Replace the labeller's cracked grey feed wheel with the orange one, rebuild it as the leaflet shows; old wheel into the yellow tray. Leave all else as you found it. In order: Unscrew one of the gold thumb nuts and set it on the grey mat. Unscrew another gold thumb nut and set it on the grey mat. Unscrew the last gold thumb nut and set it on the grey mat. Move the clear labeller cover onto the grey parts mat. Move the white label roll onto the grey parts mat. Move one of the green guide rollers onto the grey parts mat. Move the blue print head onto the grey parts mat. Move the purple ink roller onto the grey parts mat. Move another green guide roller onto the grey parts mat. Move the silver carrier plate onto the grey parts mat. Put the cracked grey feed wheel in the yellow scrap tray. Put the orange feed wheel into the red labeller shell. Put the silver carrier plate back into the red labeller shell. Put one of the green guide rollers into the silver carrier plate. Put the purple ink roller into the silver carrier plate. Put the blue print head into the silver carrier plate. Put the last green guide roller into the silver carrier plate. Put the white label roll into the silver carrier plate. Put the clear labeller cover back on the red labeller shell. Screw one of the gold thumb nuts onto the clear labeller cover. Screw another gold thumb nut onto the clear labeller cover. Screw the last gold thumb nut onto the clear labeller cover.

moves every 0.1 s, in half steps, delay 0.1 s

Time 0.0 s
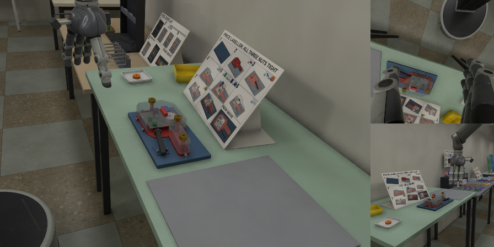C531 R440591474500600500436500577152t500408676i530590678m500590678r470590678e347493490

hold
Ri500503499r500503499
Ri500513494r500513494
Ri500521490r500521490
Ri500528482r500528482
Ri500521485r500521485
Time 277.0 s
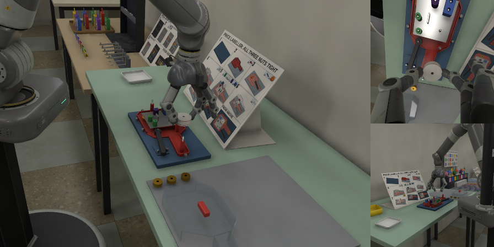C531 R506619472501600499577500564041t500467675i530594677m500531678r470595676e423496462

R464512581501444502500
R476524554501462502500
R488538529
R495534510
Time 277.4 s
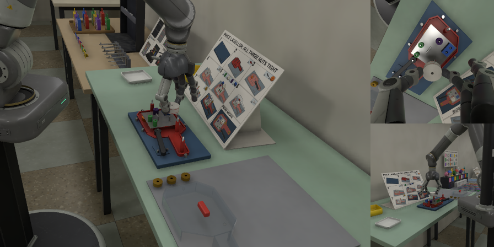C531 R499623488500600499549500587041t500467675i530594677m500531678r470595676e424496465

R499516503502500499500
hold
R499498498500500500500
hold
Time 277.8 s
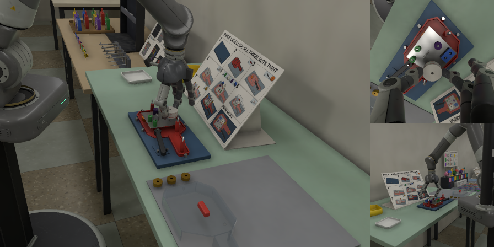C531 R499626489500600500549500587041t500467675i530594677m500531678r470595676e425496465

hold
R500504500
R502510499
R502516499
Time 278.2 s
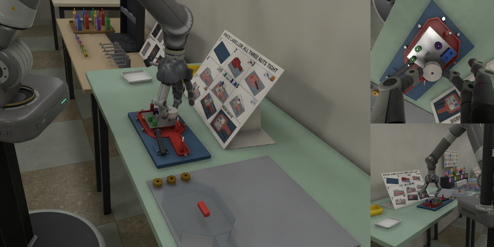C531 R499627488500600500549500587041t500467675i530594677m500531678r470595676e425497465

R500518500
R500520500
R499520498
R499512498
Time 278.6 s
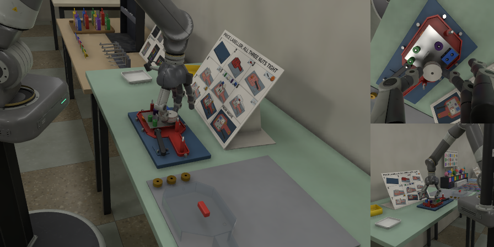C531 R499631488500600500549500587041t500467675i530594677m500531678r470595676e428498465

hold
hold
Rt500505499m500493498
Rt500500499m500499500
Rt500498500m500501500
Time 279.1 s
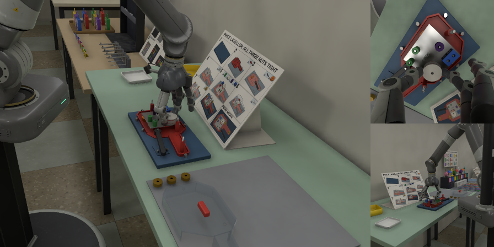C531 R499632488500600500549500587042t500466675i530594677m500532678r470595676e428498465

Rt500497500m500502500
Rt500496500m500504500
Rt500495500i500509496m500505500r500508496
Ri500517491r500518490
Ri500521487r500520488
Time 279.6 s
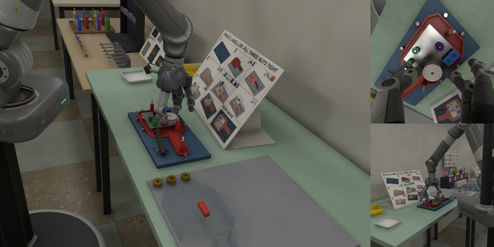C531 R499632488500600500549500587051t500462675i530598675m500536678r470599674e428498465

Ri500520486r500519488
Ri500514489r500513490
R500486500i500510492r500509493
R500460500
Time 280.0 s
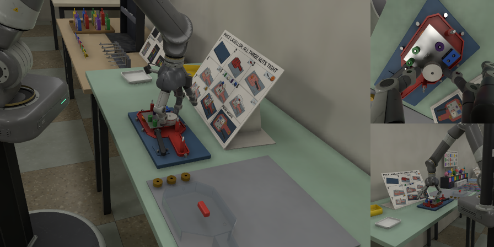C531 R499632488500600500549500587054t500461675i530620660m500538678r470621660e428498465

R500442500r500503497
R500440500r500505496
R500454500i500501499
R500478500
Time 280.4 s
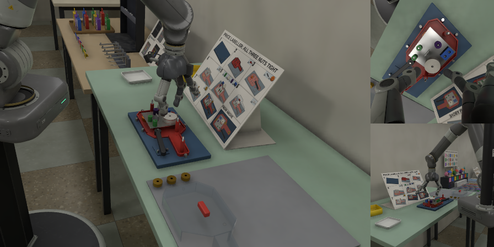C531 R499620488501600500549500587054t500461675i530624658m500538678r470622659e420495464

hold
hold
hold
Rt500497502i500499502m500503501r500498502
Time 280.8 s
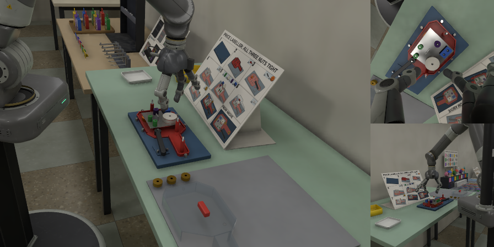C531 R499618488500600500549500587054t500461675i530624657m500538678r470625656e420495464

Rt500484505i500491508m500515504r500490508
Rt500465505i500478516m500534504r500478516
Rt500453500i500471519m500540501r500475517
Rt500463497i500479512m500538496r500474514
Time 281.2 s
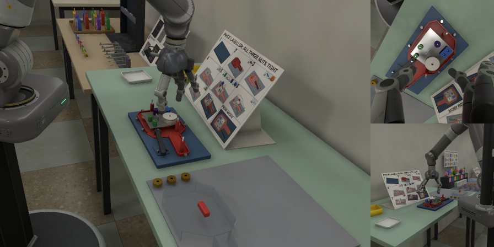C531 R499618488500600500549500587110t500433681i530604673m500567683r470608670e420495464

Rt500478496i500491504m500524495
Rt500488496i500501498
Ri500505497
Ri500506496
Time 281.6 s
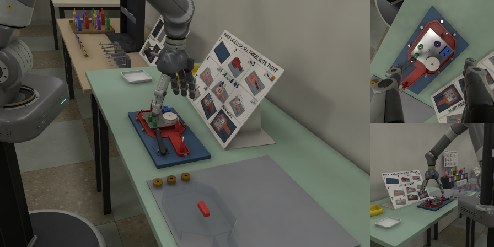C531 R499618488500600500549500587152t500410677i530589681m500590678r470591678e420495464

R503500491i500506496
R506500472500502500500i500506496
R512500445500506500500i500506496
R519500416500510500500i500506496
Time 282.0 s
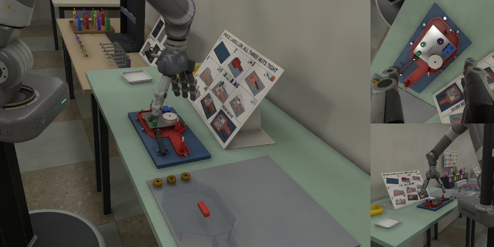C531 R500619482500600500551500586152t500407676i530589681m500590678r470591678e420495463

R523500396500514500500i500506496
R526500390500518500500i500506496
R526500387500522500500i500506496
R525500385500526500500i500506496
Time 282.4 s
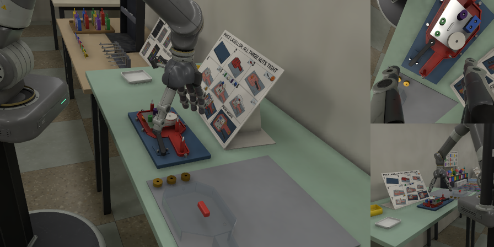C531 R506619458500600500562500579152t500407676i530589681m500590678r470591678e423496457

R525500385500530500500i500506496e523510480
R526500387500530500500i500506496
R528500389497530499500i500506496
R525500385497530499500i500506496
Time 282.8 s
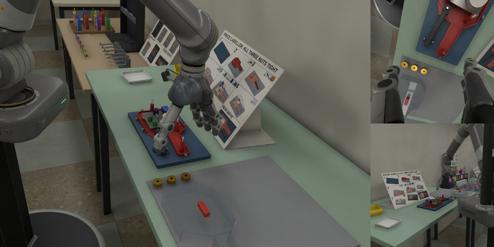C531 R512618432500600500578500562152t500407676i530589681m500590678r470591678e429499451

R525500385500528500500i500506496
R526500387500524500500i500506496
R526502390499520498500i500506496
R524500394499516498500i500507496
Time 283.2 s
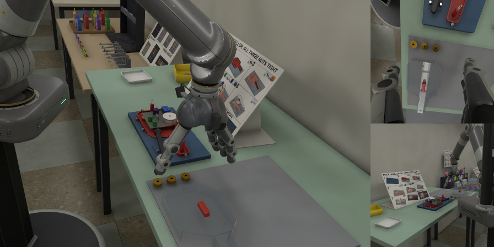C531 R517619407500600501589500546152t500407676i530588681m500590678r470591678e437505442

R520504406499512498500i500507496
R517514427497508499500
R511526452
R506534477
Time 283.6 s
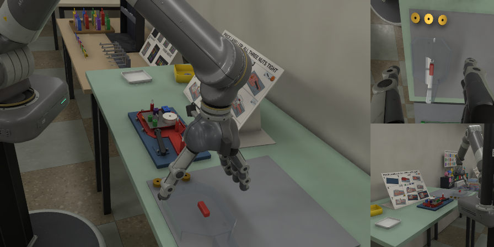C531 R521622390499600500592501540152t500407676i530589681m500590678r470591678e444511435

R502530492499500498500
R501514497
hold
hold
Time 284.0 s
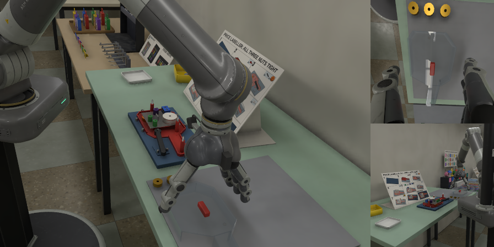C531 R521626389500600500592500540152t500407676i530589681m500590678r470591678e445513434

hold
R498516501
R498532501500502500500
R500544500
R500546500
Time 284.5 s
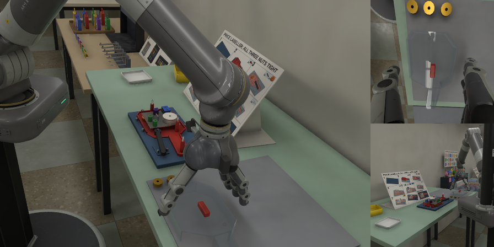C531 R521630389500600500592500539152t500407676i530589681m500590678r470591678e447514433

R500538500
R500526500
R498514501
hold
